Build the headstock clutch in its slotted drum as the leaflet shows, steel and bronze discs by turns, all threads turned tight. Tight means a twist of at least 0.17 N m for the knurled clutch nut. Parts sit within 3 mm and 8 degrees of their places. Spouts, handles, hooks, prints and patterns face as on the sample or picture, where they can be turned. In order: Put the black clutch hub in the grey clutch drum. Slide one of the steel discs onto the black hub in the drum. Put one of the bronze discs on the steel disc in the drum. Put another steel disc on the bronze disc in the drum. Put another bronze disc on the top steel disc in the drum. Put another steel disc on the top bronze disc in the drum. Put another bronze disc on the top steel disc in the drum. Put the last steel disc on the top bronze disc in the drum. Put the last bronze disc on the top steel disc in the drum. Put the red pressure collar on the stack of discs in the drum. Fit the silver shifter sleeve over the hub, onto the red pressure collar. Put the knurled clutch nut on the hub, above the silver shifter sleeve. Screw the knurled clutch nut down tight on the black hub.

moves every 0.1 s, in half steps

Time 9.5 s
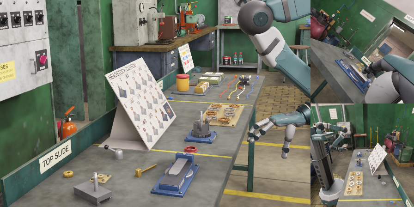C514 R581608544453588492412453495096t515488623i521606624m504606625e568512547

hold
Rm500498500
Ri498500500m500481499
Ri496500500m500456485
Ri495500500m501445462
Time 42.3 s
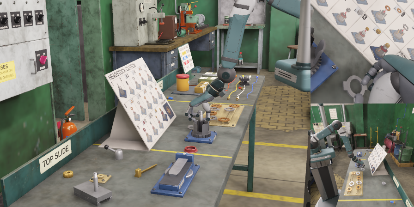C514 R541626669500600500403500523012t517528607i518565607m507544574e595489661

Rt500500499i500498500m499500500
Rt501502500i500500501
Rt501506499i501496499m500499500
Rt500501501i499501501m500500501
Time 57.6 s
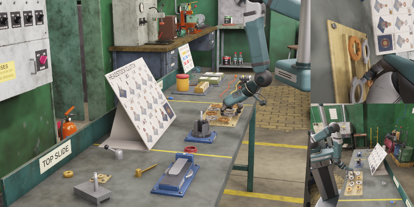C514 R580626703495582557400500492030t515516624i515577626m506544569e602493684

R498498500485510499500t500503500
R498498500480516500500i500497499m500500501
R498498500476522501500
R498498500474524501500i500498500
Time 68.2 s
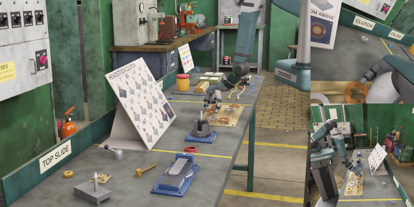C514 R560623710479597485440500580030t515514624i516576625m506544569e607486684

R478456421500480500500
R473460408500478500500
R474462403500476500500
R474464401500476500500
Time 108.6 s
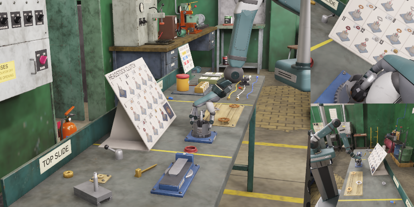C514 R541619638493598479404500529030t515516624i515577625m507544565e596484644

R500500500
hold
Rt500505500i500494500
Rt500502500i500498500
Rt500499500i500501500
Rt500497500i500503500
Rt500495500i500505500
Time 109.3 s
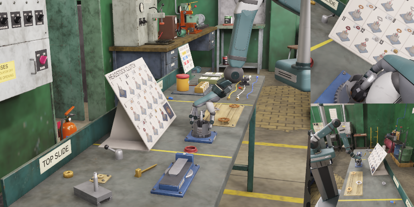C514 R541619638493598479404500529033t515514624i515579625m507544565e596484644

Rt500488500i500512500m500499504
Rt500491500i500510500m500500506
Rm500500506
Ri500501500m500500505
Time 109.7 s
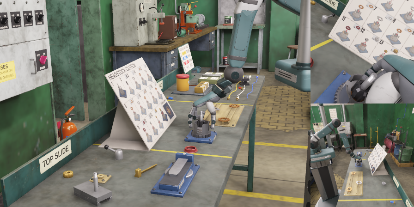C514 R541619638493598479404500529047t515504624i515590626m507544570e596484644

hold
R500496500m500500502
R500474500m500500502
R503450504502498500500
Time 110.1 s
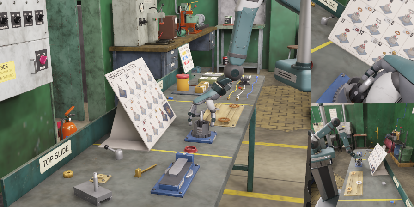C514 R540615638493598479404499528048t515504624i515590626m506543574e597482644

R516448519506496499500
R528460539511494496500
R541486561517492494500
R553512577521492494500
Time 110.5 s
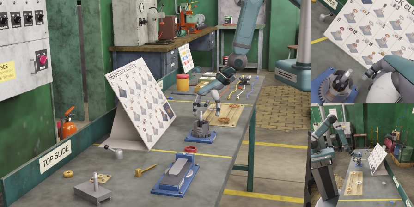C514 R548609648497599489403499524048t515504624i515590626m506543575e604474648

R558522584521490494500
R556524584524490495500
R556524582524490495500
R556524582522492496500
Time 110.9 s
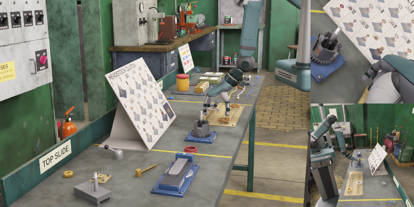C514 R560615667501600506401500516048t515504624i515590626m506543575e604475658

R553520579522494498500
R550522573520496498500
R541528561516496497500
R530534547514498497500
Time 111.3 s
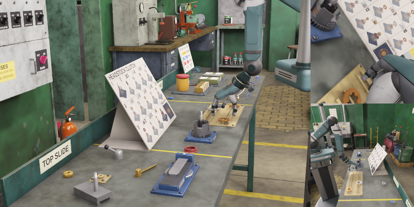C514 R569619680502598518401500513048t515504624i515590626m506543575e604479668

R518536529
R509536513
R503522504
hold
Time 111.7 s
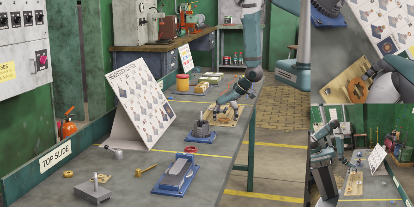C514 R571626684502598521401500513048t515504624i515590626m506543575e600486672

hold
hold
hold
R500500498t500506500i500496500
hold
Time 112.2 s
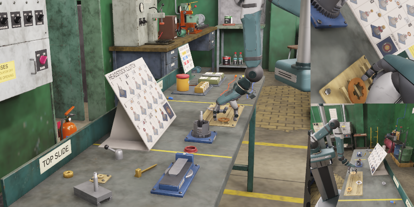C514 R571626683502598521401500513044t515506624i515588626m506543575e600486672

hold
Rt500505500i500496500
Rt500505500
Ri500496500
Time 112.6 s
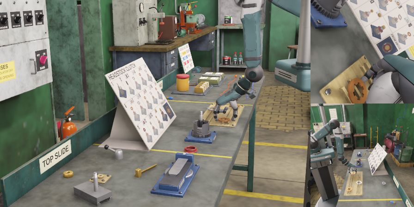C514 R571626683502598521401500513036t515512624i515583626m506543575e600486672

Rt500503500i500496500
Rt500503500i500496500
Rt500503500i500495500
Rt500504500i500495500
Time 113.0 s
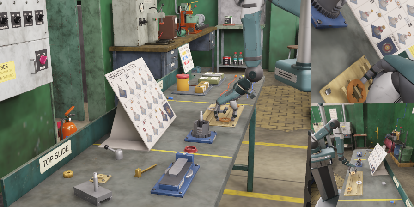C514 R571626683502598521401500513030t515515624i515578626m506543575e600486672

Ri500495500
Rt501502500i501497500m500500499
Rt501503500i501496500m500500497
Rt501505499i501495499
Rm500500497
Rm500500497
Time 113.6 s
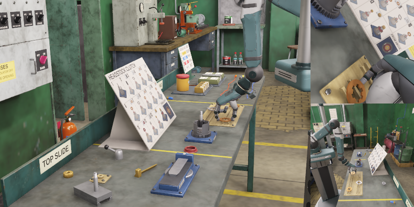C514 R571626683502598521401500513030t515516624i515577625m507543571e600486672

R500500500498502500500t500504500i500496500
R502500502494508501500
R504500501488516502500t500503500i500497500
R506500501482524504500
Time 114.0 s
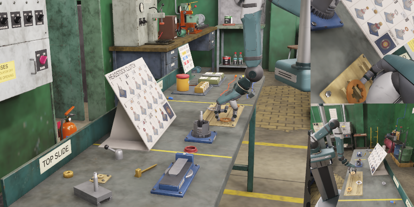C514 R572626683503599515402499522030t515516624i515577626m507543569e601486672

R507500503480528504500m500500501
R507500503481530506500
R507500503481530508500
R505500503481530508500
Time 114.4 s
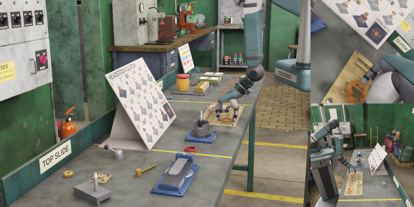C514 R573626683499600499410500543030t515515624i515577626m507543570e601486674

R505500503484530510500
R505502505484528511500
R505502503484530511500
R503502504482530512500
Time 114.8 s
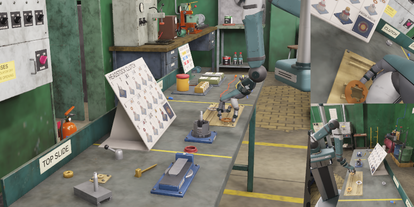C514 R573626683489599487422500563030t515515624i515577626m507543570e601487676

R505502503484528513500
R505502503485528515500
R504502501485528517500
R504502501485526517500
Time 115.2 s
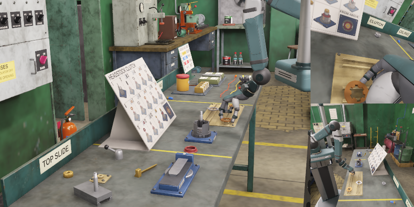C514 R574626683474594480437499578030t515515624i515577626m507543570e600490678

R504496501487524517500
R504486501489518515500
R496472491494506509500
R491472486499498504500
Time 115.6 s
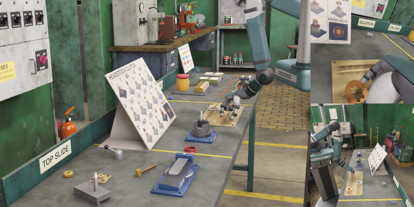C514 R573622682464590477445500584030t515515624i515577626m507543570e600490678

R494486491
hold
R498500500
hold
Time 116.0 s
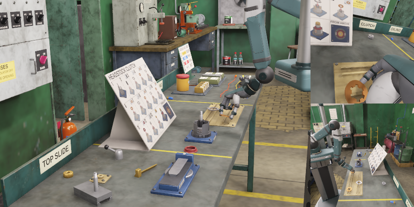C514 R572622682464590476444499583030t515515624i515577626m507543570e601488676

hold
R481486486501492496500t500504500i501496500
R459472472503482493500
R442460457505476493500m500500499
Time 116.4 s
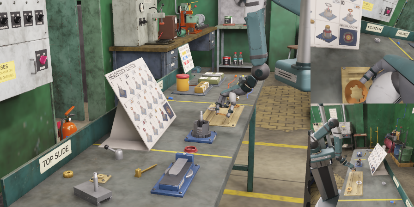C514 R568619679468591475439500579030t515516624i515577626m507543570e602484672

R430454447505472493500i500496499
R428450437507468493500
R433448430507466493500
R439446423507468494500
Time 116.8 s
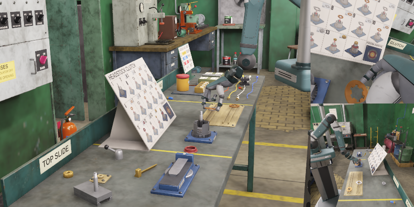C514 R552607664480594474421501561030t515515624i515577625m507543569e606474660

R446450417507466494500
R453464410507466494500
R460478406507466496500
R468502415508470498500
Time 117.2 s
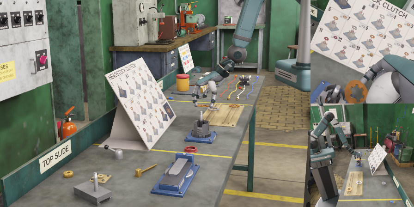C514 R543600645490597476408500539030t515515624i515577625m507543569e610469649

R478524431506476499500
R490540459
R499544484
R501528496500500500500
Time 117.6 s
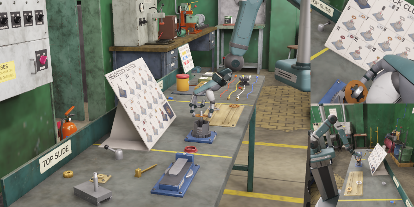C514 R541609638493597477405500531030t515515624i515577625m507543569e603475644

R502510500500500500500
hold
hold
R500512500t500506500i500495500
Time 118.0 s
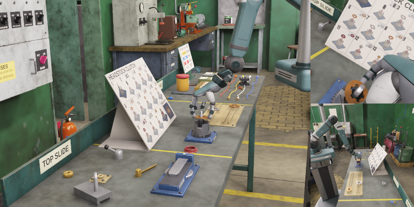C514 R541609638493597477405500531030t515515624i515577625m507543569e602476644

R498524500498502500500t501508499i501493499m500501498
R500528500m500500497
R500526500m500500497
R500526500m500500497
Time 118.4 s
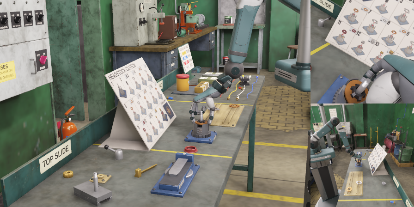C514 R541615638493597476405501532029t515516624i515577625m507544566e599480644

R500524500m500501498
R500516500
hold
hold
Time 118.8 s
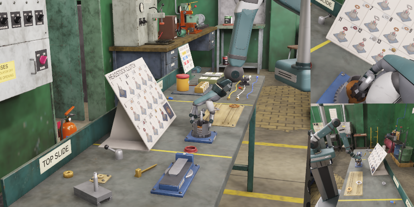C514 R540618638492597476405500532029t515516624i515577625m507545565e596483644

Rt500505500i500495500
Rt500502500i500498500
Rt500499500i500501500
Rt500497500i500503500
Rt500495500i500505500
Rt500487500i500513500m500499504
Rt500489500i500510500m500500506
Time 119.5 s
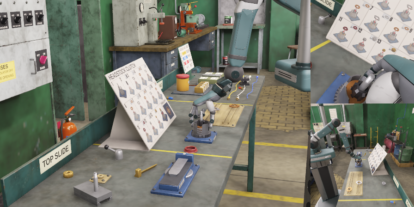C514 R541618638493597476405500532036t515512624i515582625m507544565e596483644

Rt500493500m500500506
Rm500500505
Rm500499504
R500494502
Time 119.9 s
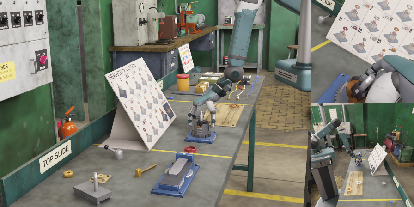C514 R540618638493597476405500532049t515503625i515590625m507544573e596483644

R500472502
R503450504
R510450529504502499500
R516464558507504496500
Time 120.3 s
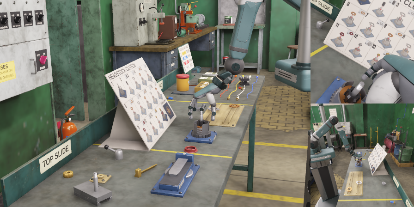C514 R541610641492597478406500533048t515503625i515590625m507543574e602476646

R521486581509506496500
R524504597511508496500
R528514605511510496500
R528514605511510496500
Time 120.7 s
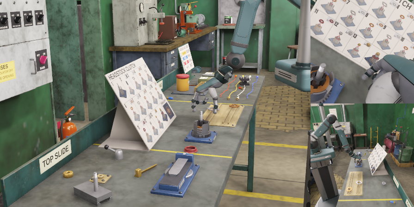C514 R546609661494599485408500538048t515503625i515590625m507543574e605474655

R528512605511508496500
R526512607513508493500
R528512608513508493500
R528512608511508496500
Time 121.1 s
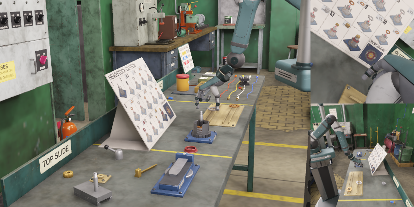C514 R552612683498600494410501544048t515503625i515590625m507543574e606476667

R528512607511508496500
R528512605511506494500
R527514601511504494500
R526514597511504494500
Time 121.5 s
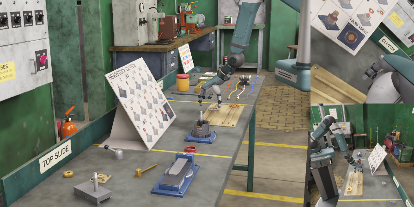C514 R557615703502600501412501548048t515503625i515590625m507543574e609479678

R526514595511504496500
R526516588509504496500
R522522575507504496500
R516530558505502497500
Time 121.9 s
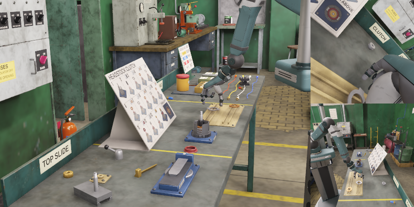C514 R562618722506600508414501551048t515503625i515590625m507543574e611484688

R511536534
R507534513502500500500
R503520504
R500506500
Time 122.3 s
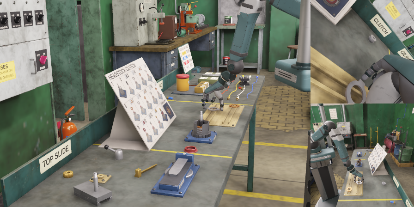C514 R564626729507599510414501552048t515503625i515590625m507543574e610490692

hold
hold
R502500500t500504500i500495500
hold
Rt500504500i500495500
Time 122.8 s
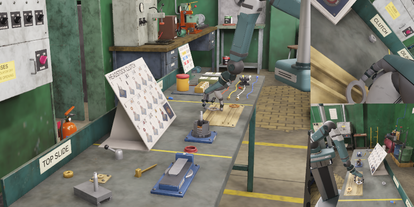C514 R564626728507599511414500552044t515506625i515587625m507543574e610490692

Rt500504500i500495500
Ri500495500
Rt500499500i500499500
Rt500503500i500497500m500500499
Rm500500497
R500500500500498500500t500504500i500496500
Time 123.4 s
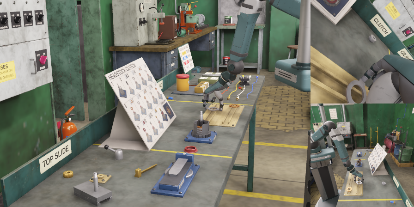C514 R564626728507599511414501551041t515507624i515584625m507543572e610490692

R502500498504494499500t500504500m500500497
R505500497507488496500m500500497
R507500494511484494500
R507502494515480493500m500501498
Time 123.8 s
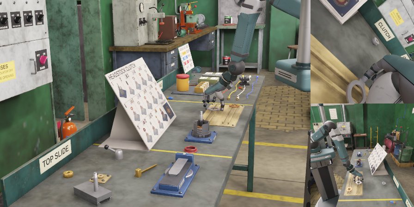C514 R565626728509598518410500543041t515507624i515584625m507543569e610490692

R507502494517476492500
R505502495519476492500
R501502496517478494500
R499502496515480495500
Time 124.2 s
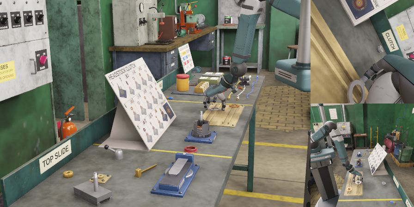C514 R566626727509594532404500526041t515507624i515584625m507544568e609491691

R501502496514484497500
R502500498510490498500
hold
R500500500502498500500
